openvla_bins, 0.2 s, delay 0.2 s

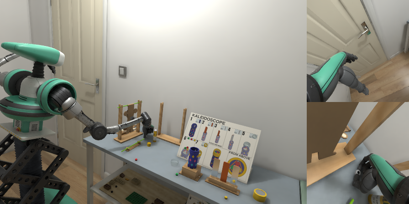R -58 265 1534, -6 96 27, 18 -26 95, 6, tips 18 32 106, 18 61 108, 7 44 65, -10 41 58, -21 40 53. L -885 -247 1705, -8 96 27, -56 18 -81, 96, tips 15 12 123, 21 -106 124, 4 -106 125, -13 -107 122, -28 -104 102. Base. Camera 677, 8 -96 -27

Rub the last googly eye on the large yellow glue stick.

129 116 125 128 128 128 0 128 128 128 128 128 128 128 128 128 128 128 128 128 128 128 128 128 128 128 128 128 255 128 128 128 128 128 128 128 128 128 128 128 128 128 128 128 128 128 128
